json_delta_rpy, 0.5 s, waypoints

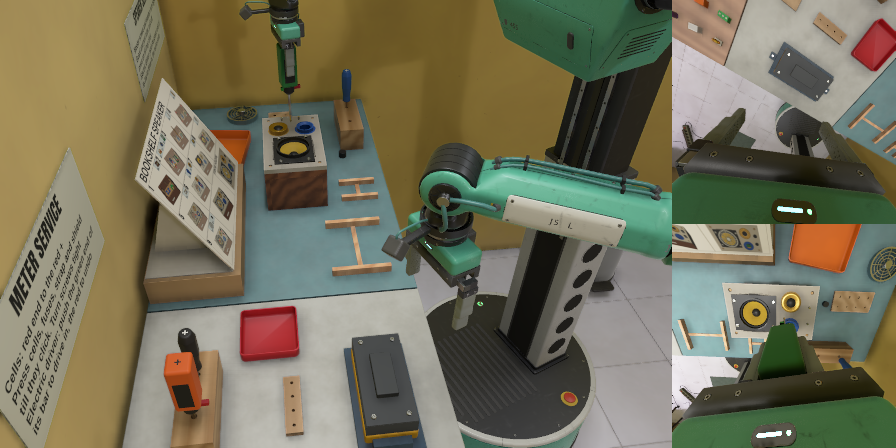R 435 -527 327, 1 0 -100, -15 -99 0, 42. L 550 289 333, 0 0 -100, 0 -100 0, 110. Base. Camera 938 737 963, -34 -68 -65, -89 46 -1

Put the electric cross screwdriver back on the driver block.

{"right": {"position": {"x": -190.3, "y": -64.4, "z": -34.8}, "rotation": {"roll": 0.2, "pitch": 0.2, "yaw": -9.6}, "grip": 0.29}, "left": {"position": {"x": -0.4, "y": 0.3, "z": 0.1}, "rotation": {"roll": -0.1, "pitch": 0.0, "yaw": 0.0}}, "base": {"forward": -0.1, "left": 0.2, "turn_left": 0.0}}
